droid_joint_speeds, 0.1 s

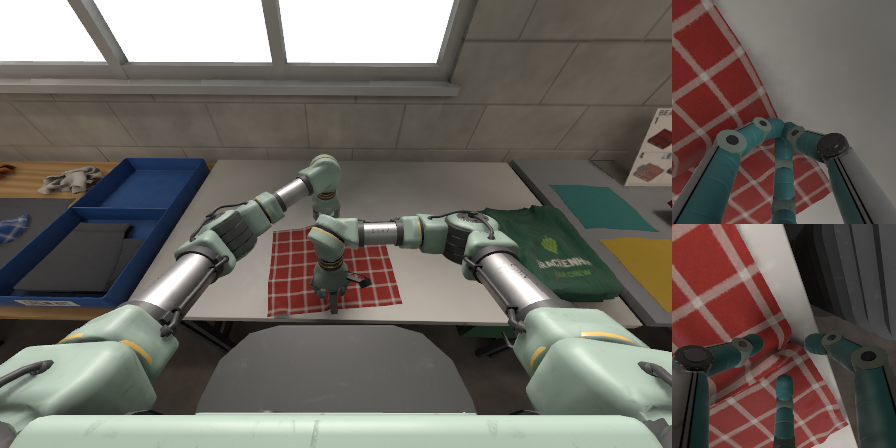R joints 67 12 -92 101 -138 107 109, 363 10 853, -18 -2 -98, -59 80 9, 45, tips 0 -30 146, 26 15 147, -26 16 147. L joints 64 5 -65 61 79 -106 -93, 639 34 888, 23 3 -97, 97 10 23, 0, tips 0 4 147, 8 -3 147, -7 -4 147. Torso joints 434. Base. Head 0 49. Camera 106 0 1466, 66 0 -75, 0 -100 0

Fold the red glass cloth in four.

[-0.03, 0.00, -0.01, -0.03, -0.02, -0.03, 0.00, 0.68, 0.000, 0.000, 0.000, 0.000, 0.000, 0.000, 0.000, 0.000, 0.000, 0.00, 0.00, 0.00, 0.00, 0.00, 0.00, 0.00, 0.89, 0.000, 0.000, 0.000, 0.000, 0.000, 0.000, 0.000, 0.000, 0.000, 0.000, 0.000, 0.000, 0.00, 0.00, 0.00]
